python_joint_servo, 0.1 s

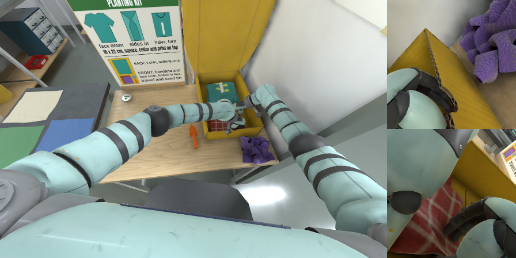R joints 50 23 -28 45 100 -83 -52, 561 -155 804, 0 0 -100, 13 99 0, 31, tips 13 18 104, 18 61 105, 3 61 105. L joints 69 -1 -78 46 87 -41 -4, 475 -169 803, 0 0 -100, -34 94 0, 31, tips 13 -18 104, 18 -62 105, 4 -62 105. Torso joints 298. Base. Head 7 55. Camera 101 7 1411, 50 7 -86, 12 -99 -1
right.servo_j([0.873, 0.399, -0.487, 0.791, 1.746, -1.456, -0.912])
right.gripper.move(0.031)
right.move_thumb(0.013, 0.018, 0.104)
right.move_index(0.018, 0.061, 0.105)
right.move_middle(0.003, 0.061, 0.105)
left.servo_j([1.202, -0.014, -1.365, 0.799, 1.520, -0.714, -0.061])
left.gripper.move(0.031)
left.move_thumb(0.013, -0.018, 0.104)
left.move_index(0.018, -0.062, 0.105)
left.move_middle(0.004, -0.062, 0.105)
torso.move(0.298)
base.move(0.000, 0.000, 0.000)
head.move(0.116, 0.968)

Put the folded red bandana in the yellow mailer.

right.servo_j([0.868, 0.411, -0.488, 0.823, 1.751, -1.468, -0.887])
right.move_thumb(0.013, 0.018, 0.105)
right.move_index(0.018, 0.061, 0.106)
right.move_middle(0.004, 0.060, 0.105)
left.servo_j([1.211, -0.005, -1.364, 0.819, 1.515, -0.724, -0.039])
left.gripper.move(0.026)
left.move_thumb(0.013, -0.025, 0.104)
left.move_index(0.018, -0.061, 0.105)
left.move_middle(0.004, -0.060, 0.105)
